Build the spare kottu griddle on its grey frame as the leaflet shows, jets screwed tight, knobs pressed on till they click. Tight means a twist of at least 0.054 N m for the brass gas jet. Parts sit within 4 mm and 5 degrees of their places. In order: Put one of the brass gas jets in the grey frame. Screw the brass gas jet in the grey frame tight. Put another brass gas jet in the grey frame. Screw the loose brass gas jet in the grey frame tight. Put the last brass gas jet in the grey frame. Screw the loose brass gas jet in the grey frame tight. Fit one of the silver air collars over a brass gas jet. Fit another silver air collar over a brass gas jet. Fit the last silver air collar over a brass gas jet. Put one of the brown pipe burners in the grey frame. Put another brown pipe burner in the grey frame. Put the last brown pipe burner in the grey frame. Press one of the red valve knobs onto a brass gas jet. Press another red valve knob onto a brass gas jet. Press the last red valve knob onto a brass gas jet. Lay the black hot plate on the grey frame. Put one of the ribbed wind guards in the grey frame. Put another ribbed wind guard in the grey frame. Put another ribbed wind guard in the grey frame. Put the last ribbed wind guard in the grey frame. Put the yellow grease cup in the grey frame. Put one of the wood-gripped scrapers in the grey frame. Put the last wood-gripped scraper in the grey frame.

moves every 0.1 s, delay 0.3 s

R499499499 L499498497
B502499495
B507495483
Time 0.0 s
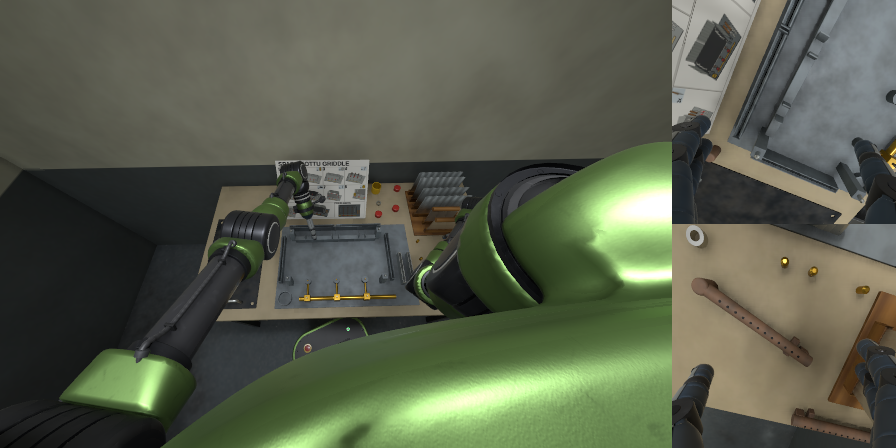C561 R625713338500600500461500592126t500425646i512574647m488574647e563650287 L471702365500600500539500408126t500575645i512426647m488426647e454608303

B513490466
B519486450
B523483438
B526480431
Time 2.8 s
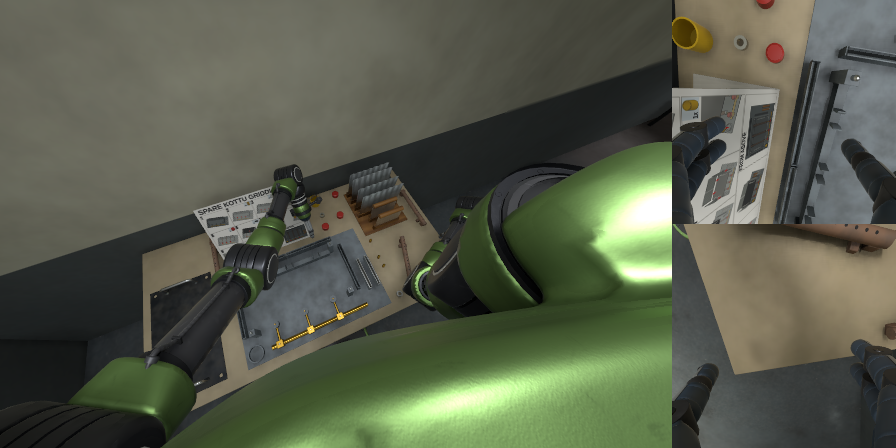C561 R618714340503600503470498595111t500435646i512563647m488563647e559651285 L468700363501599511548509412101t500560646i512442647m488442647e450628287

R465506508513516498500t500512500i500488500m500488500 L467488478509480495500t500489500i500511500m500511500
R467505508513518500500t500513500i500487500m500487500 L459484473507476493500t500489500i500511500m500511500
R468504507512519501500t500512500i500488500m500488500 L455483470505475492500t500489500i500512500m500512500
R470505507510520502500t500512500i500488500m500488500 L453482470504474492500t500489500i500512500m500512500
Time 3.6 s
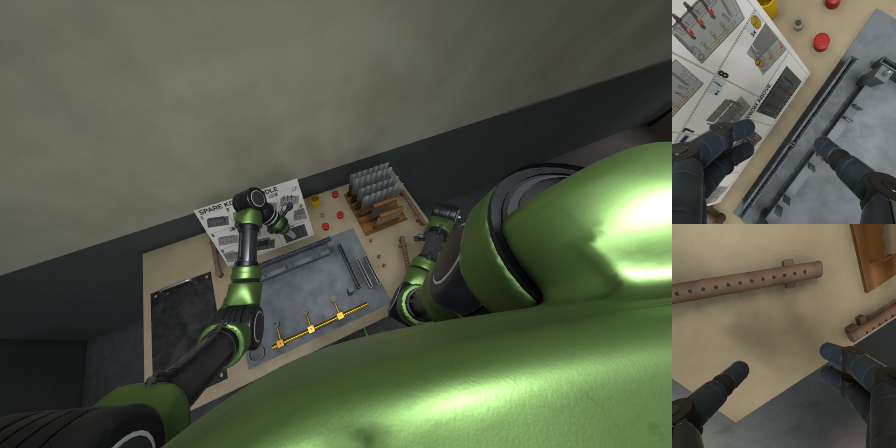C561 R596718347513596526508473596057t500462645i512537647m488537647e549653274 L446692350502595530583515447047t500533646i512469647m488469647e441647257

R475504507505521506500t500505500i500496500m500496500 L453482470500475495500t500491497i500507498m500507498
R475504507503521507500t500509497i500493498m500493498 L453482470500476496500t500482494i500514496m500514496
R475504507502521508500t500503500i500497500m500497500 L453482470499476496500t500495499i500504499m500504499
R475504507500521509500t500503500i500496500m500496500 L453482471499476498500t500506502i500496501m500496501
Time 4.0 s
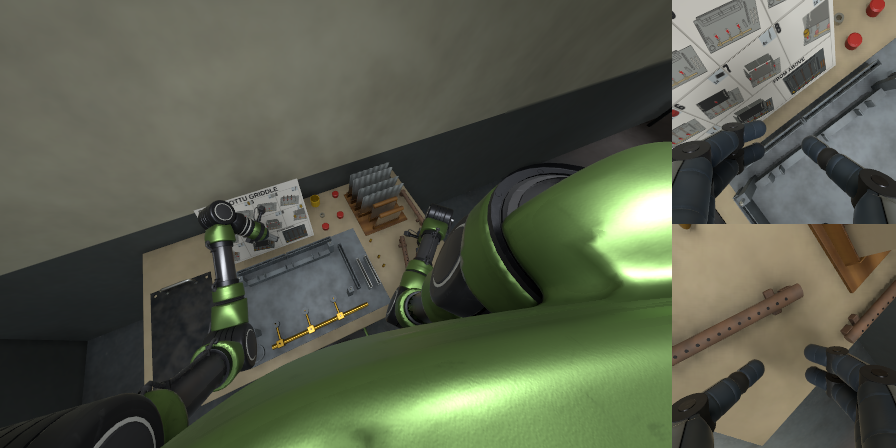C561 R588720350515594530533467588031t500476646i512524647m488524647e548653271 L430686340501595531596508474031t500524645i512476646m488476646e438650246

R475504507499521509500i500497501m500497501 L454482471498476498500t500511504
R475504507497520509500t500511497i500491498m500491498 L454482471498476500500
R474504508495520509500t500501500i500498500m500498500 L454482470499476500500i500498501m500498501
R473504509494519510500t500509497i500493498m500493498 L454482470501475501500
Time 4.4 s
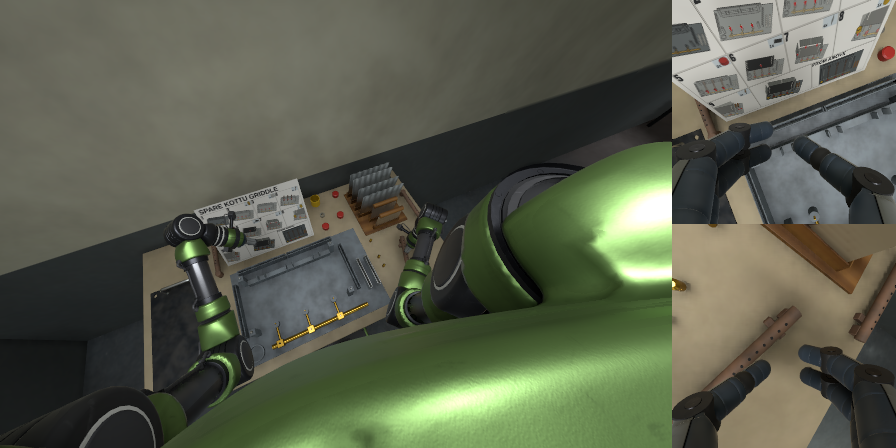C561 R579722353513595527557470577024t500479645i512521646m488521646e548653272 L414680330496595530600504502026t500521645i512479646m488479646e436652240

R472505509492519510500t500495502i500503501m500503501 L454482470503473502500
R471506510490518509500 L454482470504472503500
R470506510488516508500 L454482471505472504500
R468507511488515507500 L454482470504473505500
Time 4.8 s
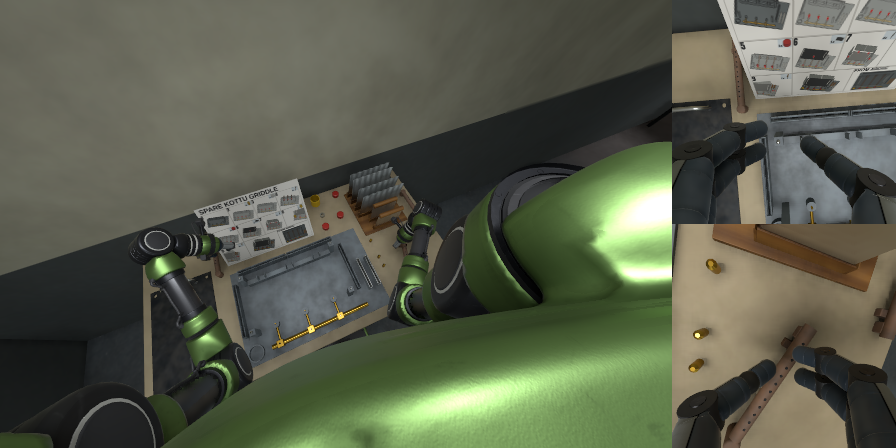C561 R570723355508598518576482563012t500486643i512515645m488515645e549653276 L398674320487595528595504531030t500524646i512477647m488477647e436652235

R467507510490515506500 L454482471504474505500
R466508510494517504500 L454482471503475505500
R467508510497518503500 L455483471503476504500
R467509509499518502500 L457483472502478504500
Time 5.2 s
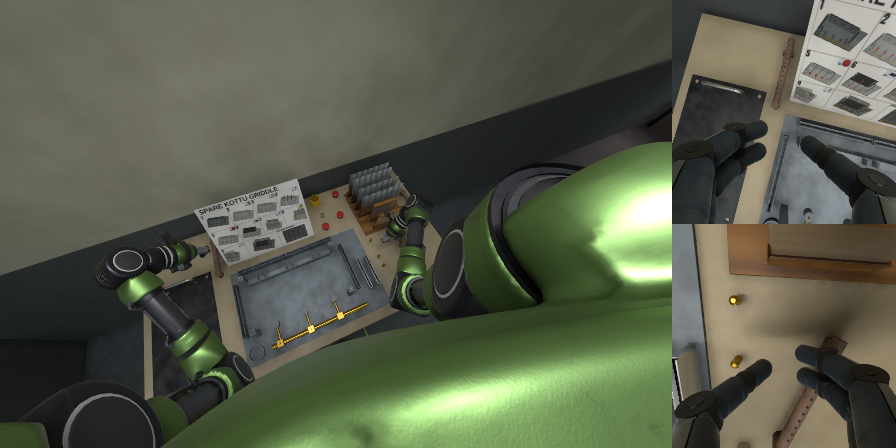C561 R559726359502600503587497548021t500480646i512519646m488519646e551652284 L382667311474593526580505560030t500524646i512477647m488477647e437653231

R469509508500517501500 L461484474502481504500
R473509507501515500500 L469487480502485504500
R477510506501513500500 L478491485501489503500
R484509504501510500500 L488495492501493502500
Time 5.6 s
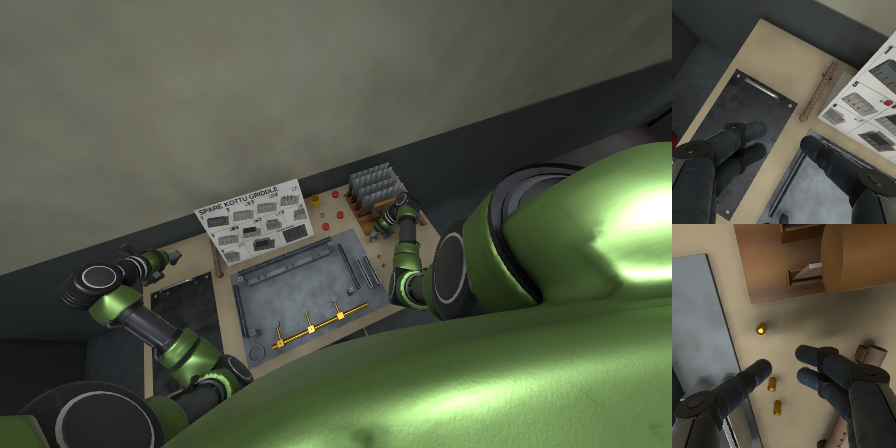C561 R548729362500600499596500529021t500480646i512519646m488519646e550652285 L367662301464591521561506579030t500524646i512477647m488477647e436653230

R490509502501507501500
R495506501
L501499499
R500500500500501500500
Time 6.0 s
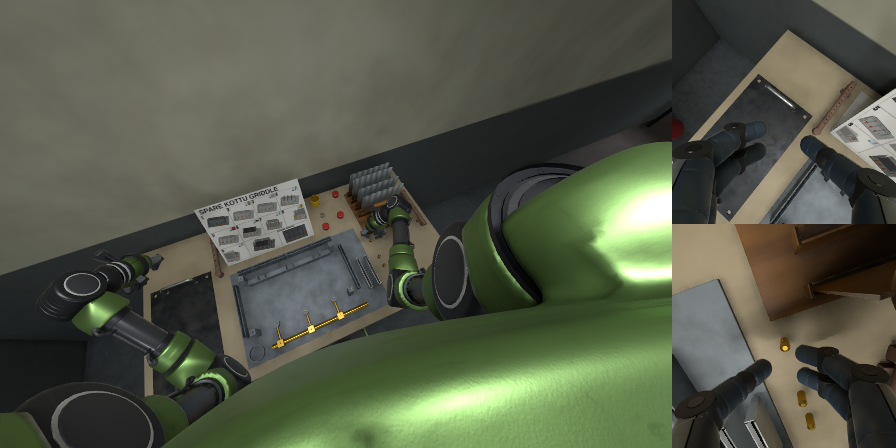C561 R541733364501600500599499516021t500480646i512519646m488519646e549652285 L361660298460590518553506585030t500524646i512477647m488477647e435653230

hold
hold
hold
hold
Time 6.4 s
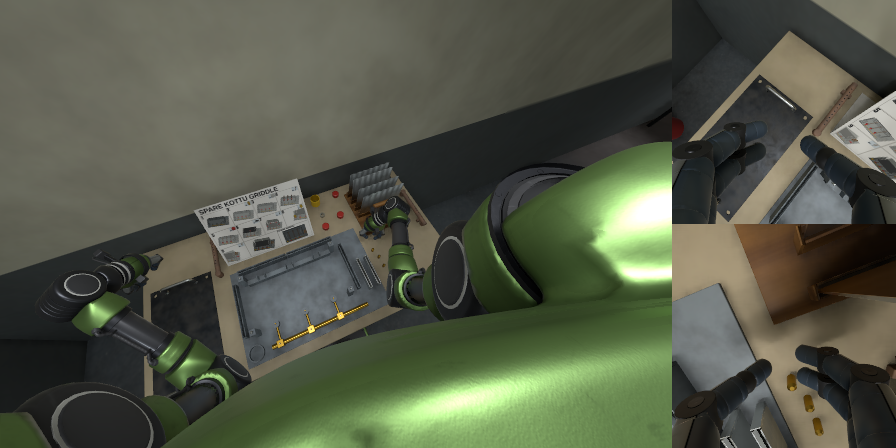C561 R540733365500600500599500514021t500480646i512519646m488519646e548652285 L361660298460590518553506585030t500524646i512477647m488477647e435653230

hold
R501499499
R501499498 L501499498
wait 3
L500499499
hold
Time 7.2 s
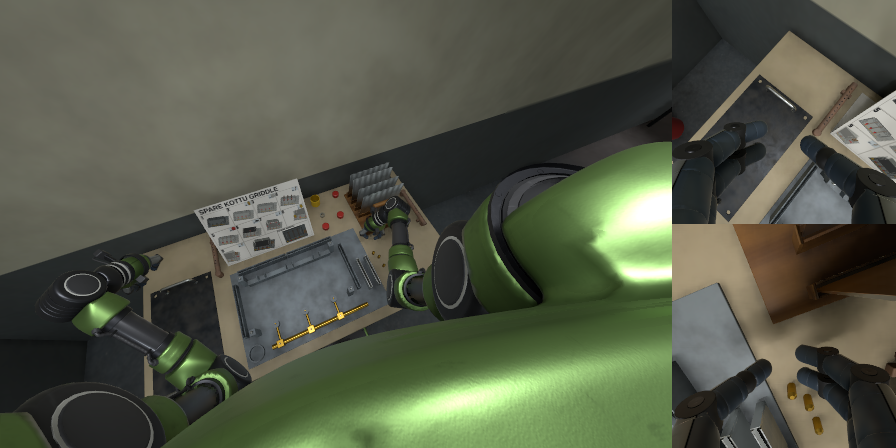C561 R541733364500600500599500514021t500480646i512519646m488519646e548652285 L361660297460590518553506585030t500524646i512477647m488477647e436653230

R500491499
R500476499
R500463499
R500457500
R501465499
R501479499
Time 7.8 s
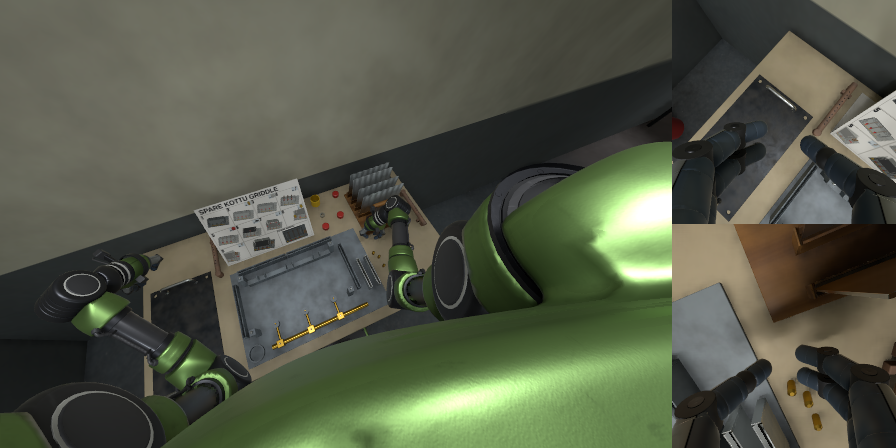C561 R541729364500600500599500514021t500480646i512519646m488519646e548652283 L361659297460590518553506585030t500524646i512477647m488477647e435653230

hold
hold
R500499500
hold
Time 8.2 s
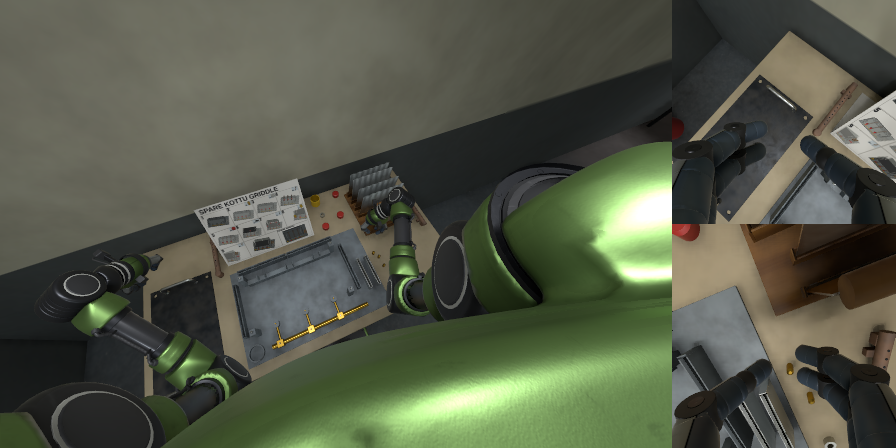C561 R541718364500600500599500514021t500480646i512519646m488519646e548652282 L361659297460590518553506585030t500524646i512477647m488477647e436653231

B497502500
B488508500
B475517501
B463526501
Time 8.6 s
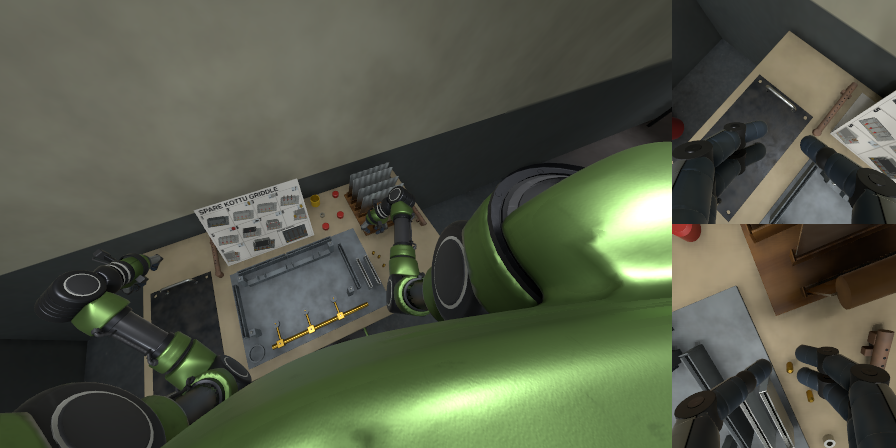C561 R541718364500600500599500514021t500480646i512519646m488519646e548652281 L361659297460590518553506585030t500524646i512477647m488477647e435653230

B455532501
B451535501
B451534501
B456530501
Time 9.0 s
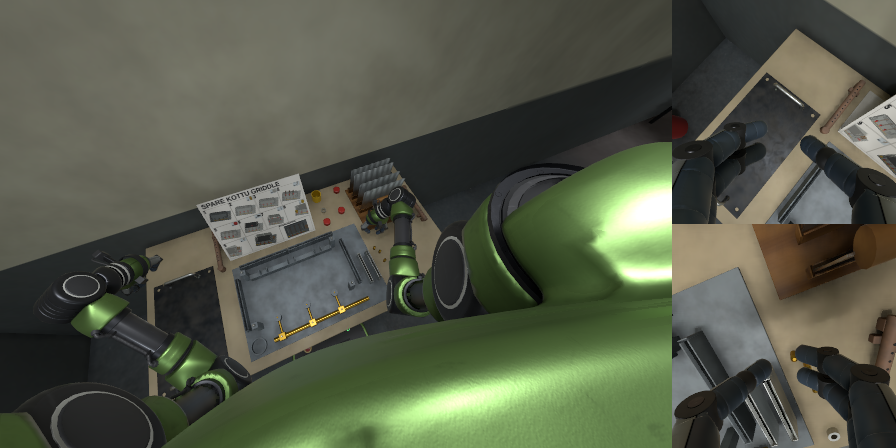C561 R540719362500600499599500514021t500480646i512519646m488519646e546652274 L361659295459590518553507585030t500524646i512477647m488477647e434653224

B465524501
B478516501
L503500505499500500500 B490507500
hold
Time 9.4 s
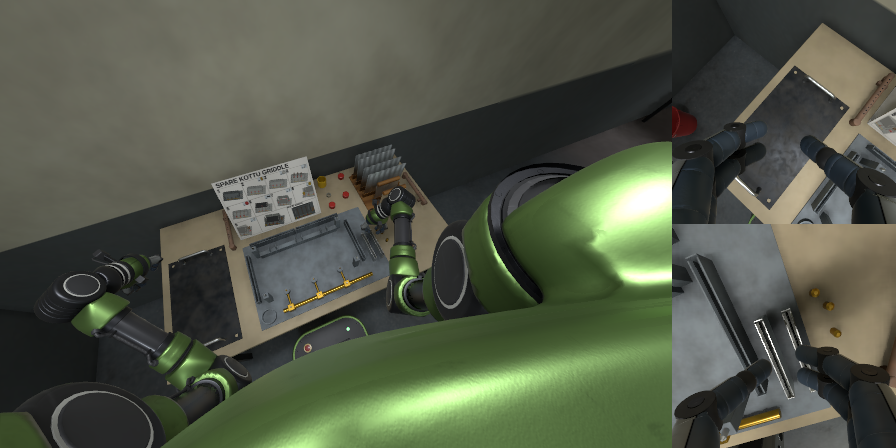C560 R541718366500600500599500514021t500480646i512519646m488519646e548653283 L361660299460590519553506585030t500524646i512477647m488477647e436653232

hold
hold
hold
hold
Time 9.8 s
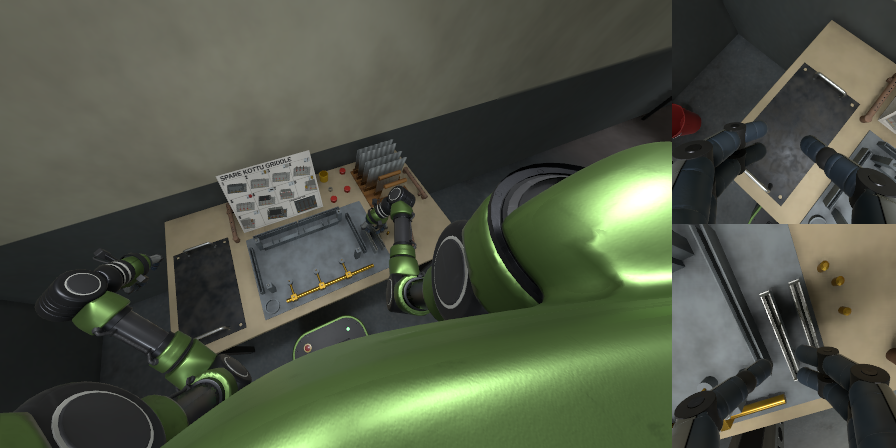C561 R541718365500600500599500514021t500480646i512519646m488519646e548652283 L362660298460590518553506585030t500524646i512477647m488477647e436653231

R513504502500508500500
R529512511500517500500
R547523520500529500500
R556530524501536500500 L501500502
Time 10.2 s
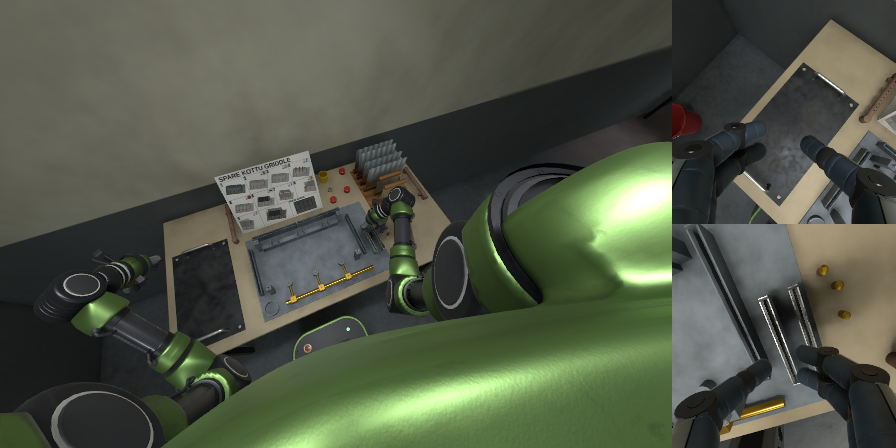C561 R541718364500600500599500514021t500480646i512519646m488519646e548652281 L361659297460590518553507585030t500524646i512477647m488477647e435653230

R550533520501535500500
R537531513501527500500
R520521506501516499500
hold
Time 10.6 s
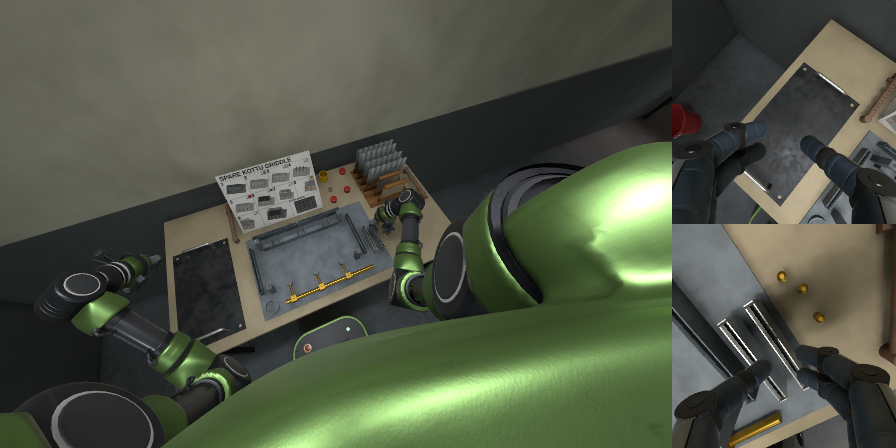C561 R556726371500600500598500481022t500480646i512519646m488519646e552651287 L361660297460590518553507585030t500524646i512477647m488477647e435653230

R502502500
hold
R500500499500500500500
hold
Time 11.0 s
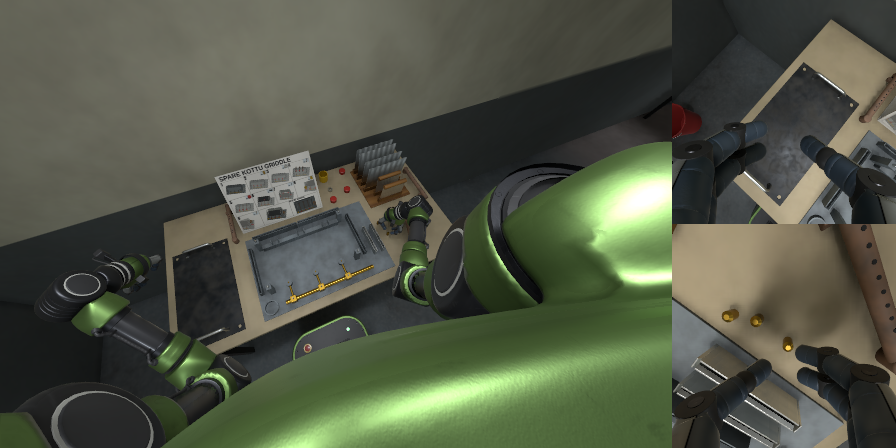C561 R563733374500600500593500463022t500480646i512519646m488519646e553651289 L361660297460590518553507585030t500524646i512477647m488477647e435653230

R500501499
R501511500
R501522500t500504500i500496500m500496500
R501531500t500505500
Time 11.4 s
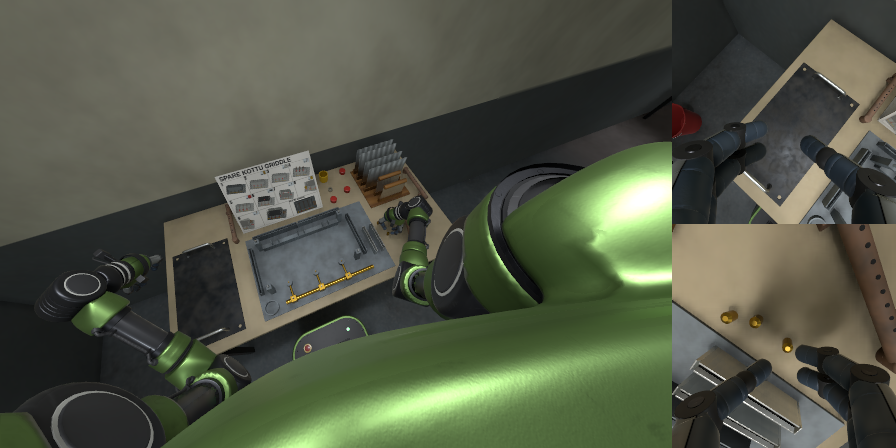C561 R563733374500600500593500463022t500480646i512519646m488519646e553651289 L361660297460590518553507585030t500524646i512477647m488477647e435653230

R500532499t500505500i500496500m500496500
R500522499t500505500i500495500m500495500
R500511499t500505500
Ri500495500m500495500
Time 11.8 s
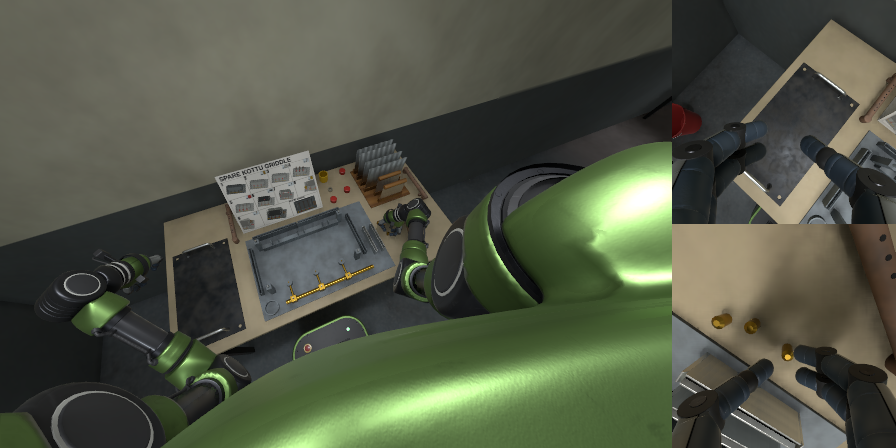C561 R563741374500600500593500463015t500484646i512516646m488516646e555650293 L361660297460590518553507585030t500524646i512477647m488477647e435653231

Rt500503499i500498499m500498499
Rt500509497i500494498m500494498
Rt500514494i500490496m500490496
Rt500514494i500489496m500490496
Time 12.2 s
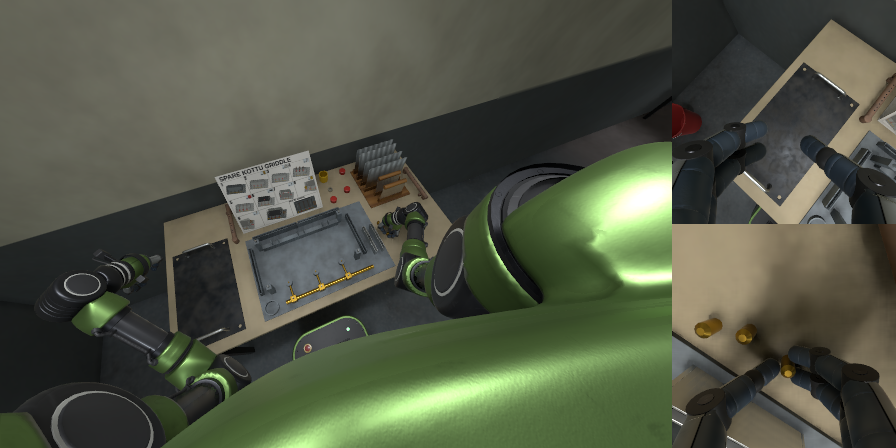C561 R563745374500600500593500463006t500488646i512511647m488511646e556649295 L361660297460590518553506585030t500524646i512477647m488477647e435653231

Rt500511495i500489496
Ri500490497m500495498
R500498498t500508496i500491497m500496499
R498489498500498500500i500492497m500497499
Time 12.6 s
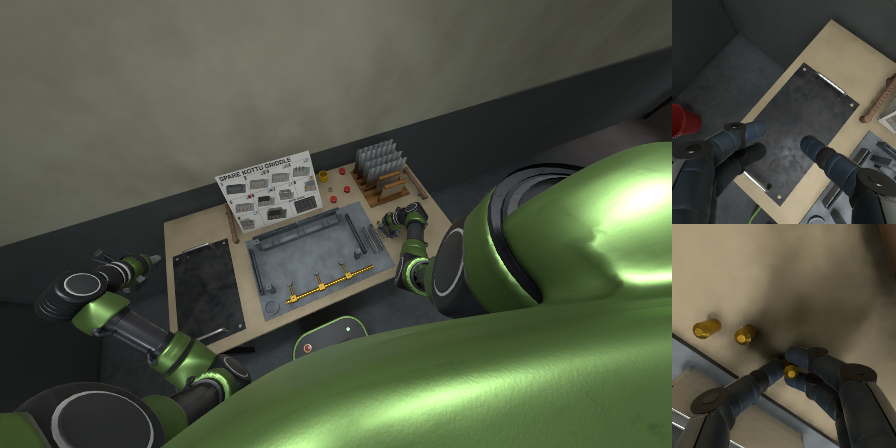C561 R563745374500600500593500463000t500493644i512510646m488506644e555649295 L361660297460590518553507585030t500524646i512477647m488477647e435653231

R493477497499495500500t500507497
R479464493500487500500t500505498i500492497m500497499
R464459485500480500500m500498499
R450458477500473501500t500504498
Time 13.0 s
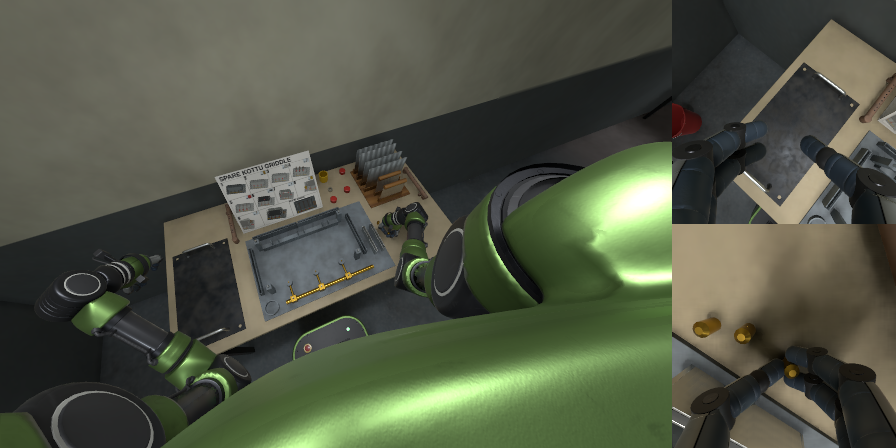C561 R563743374500600500593500464000t500493644i512510646m488506645e555650293 L361660297460590518553507585030t500524646i512477647m488477647e435653230

R443461471499468501500i500493497m500499499
R440464466499465501500t500504499m500499500
R440468462499463500500i500492497
R439474458500463501500t500506498i500491496m500498499
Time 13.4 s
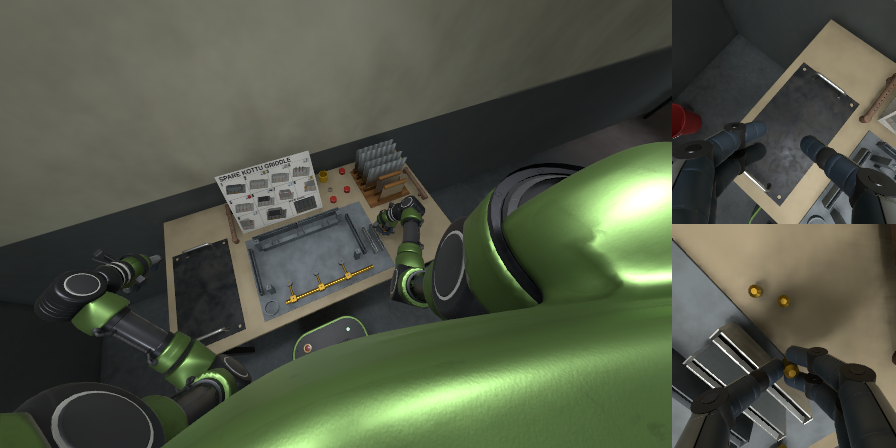C561 R550730369500600500599500486000t500492644i512510646m488507645e549652284 L361660297460590518553507585030t500524646i512477647m488477647e435653230

R440480455499463501500t500505498i500493497m500498499
R440491452499463501500i500494498
R442503452499464501500t500503499i500495498m500500501
R449521457499468501500t500502499
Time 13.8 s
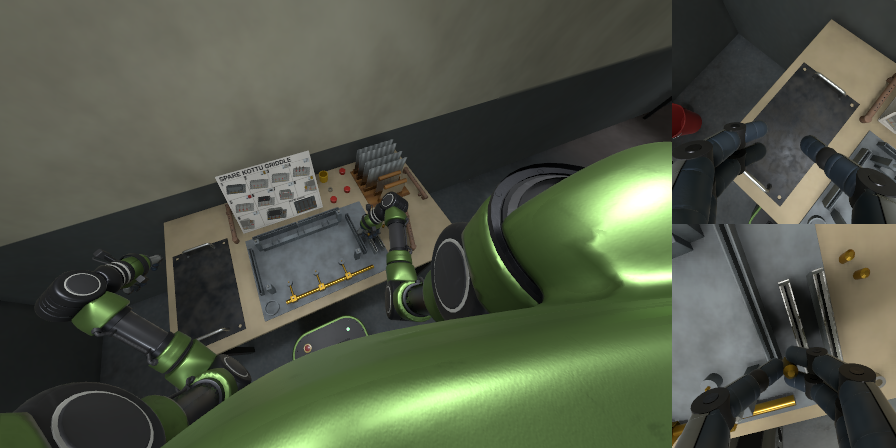C561 R530720356500600500596500529000t500492644i512510646m488507645e546653274 L361660297460590518553507585030t500524646i512477647m488477647e435653230

R459534464499472501500i500496498m500501500
R473541476500478501500t500501500i500496499m500501500
R485539485500484501500t500500501i500497499m500502500
R494527493500491501500t500501500m500501500
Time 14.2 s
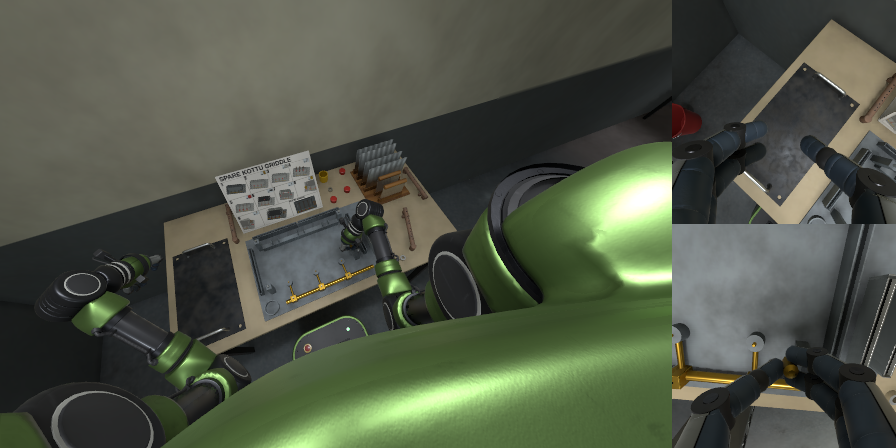C561 R511722342501600500577500564000t500492645i512510646m488507646e546653270 L361660298460590518553507585030t500524646i512477647m488477647e435653231

hold
Rt500501500i500497499m500501501
Ri500498499m500502501
Rt500499500
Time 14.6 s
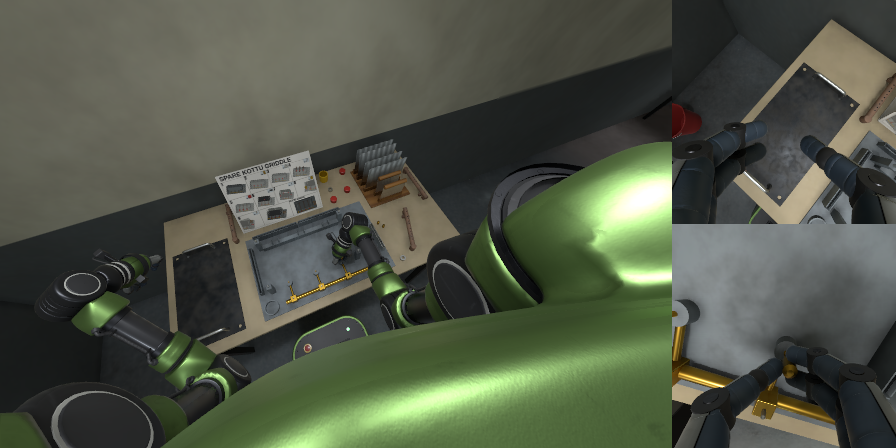C561 R506734336500600500564500577001t500491645i512511646m488508645e545653272 L361660297460590518553507585030t500524646i512477647m488477647e435653231

R500500499
R500502499t500500499i500499500
R500504498i500499500
R500505498t500502499i500498500m500499500
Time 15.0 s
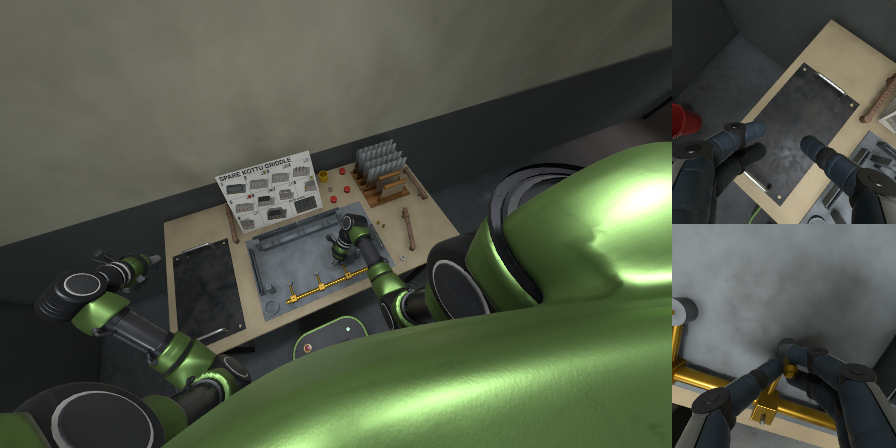C561 R505734336500600500564500577002t500491646i512510646m488509646e545653272 L361660297460590518553506585030t500524646i512477647m488477647e435653231

R500506498t500503499i500497499
R500506499
R501506499
R501507499
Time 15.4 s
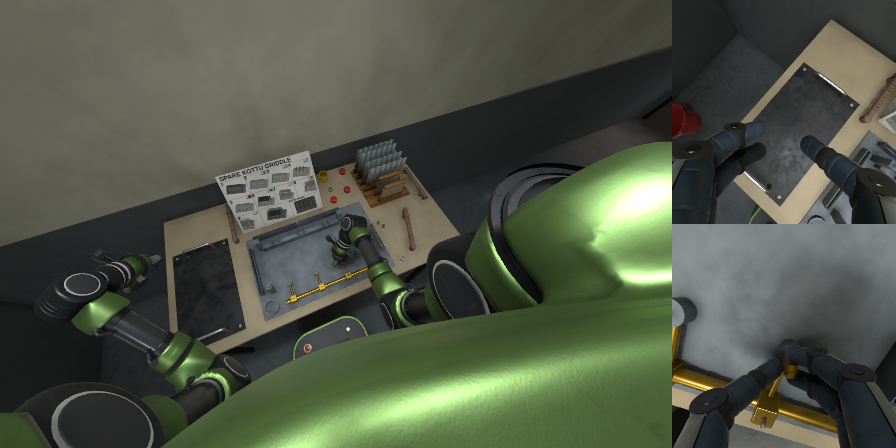C561 R505736336500600499564500577002t500491645i512510647m488509646e545653272 L361660297460590518553507585030t500524646i512477647m488477647e435653231

R501499500
hold
hold
hold
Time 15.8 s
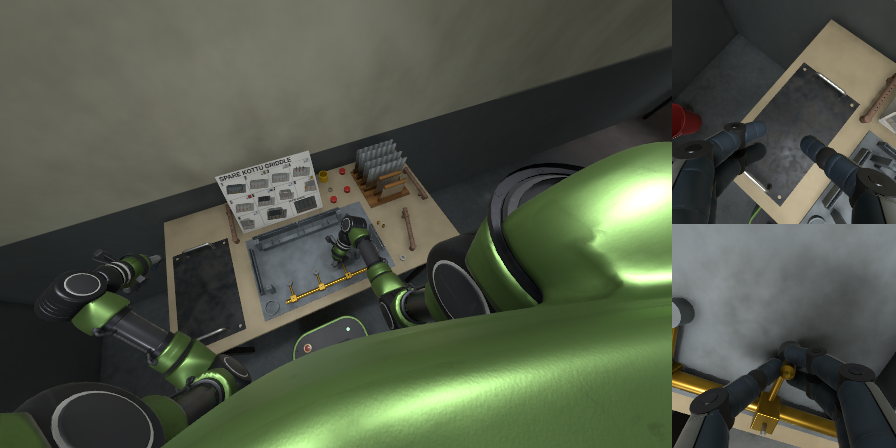C561 R505737336500600500564500577001t500491645i512509646m488508646e545653273 L361660298460590518553506585030t500524646i512477647m488477647e436653231

R501499499
hold
R501500499t500502500
R501502499i500499500
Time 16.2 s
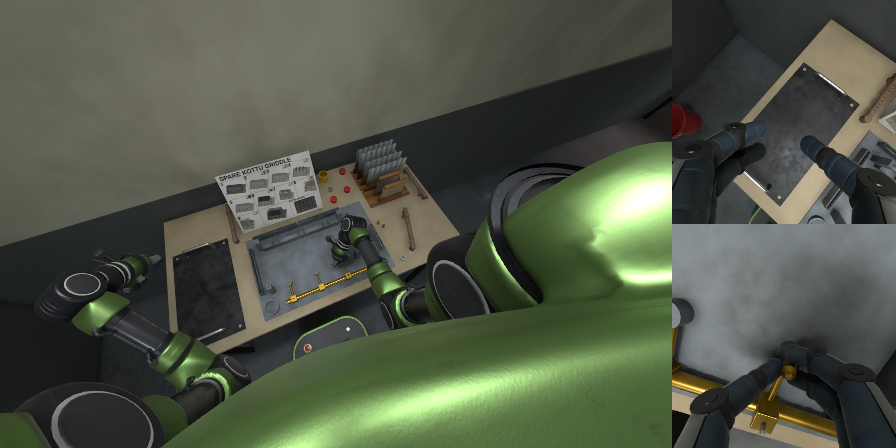C561 R505737336500600500564500577001t500491645i512510646m488508646e544653273 L361660297460590518553507585030t500524646i512477647m488477647e435653230

R501504499t500501500
R501505499m500501500
R501505499
Rm500499500
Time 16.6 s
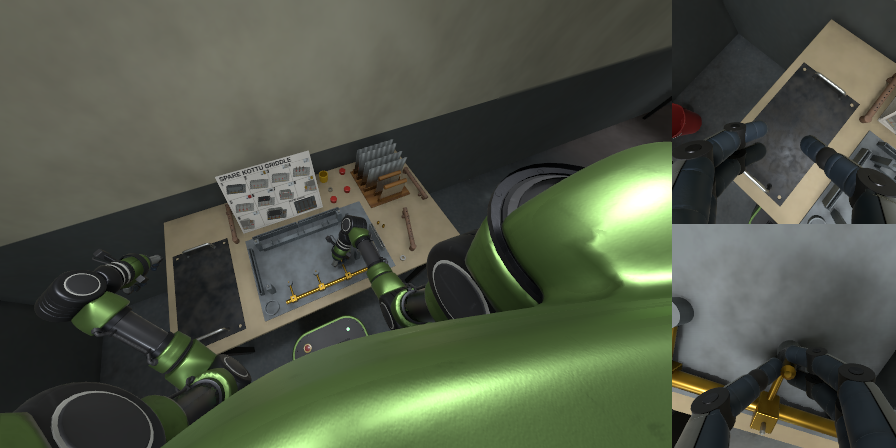C561 R505737336500600500564500577001t500491646i512510647m488509646e545653273 L361660297460590518553506585030t500524646i512477647m488477647e435653231

R500499499m500499500
hold
hold
hold
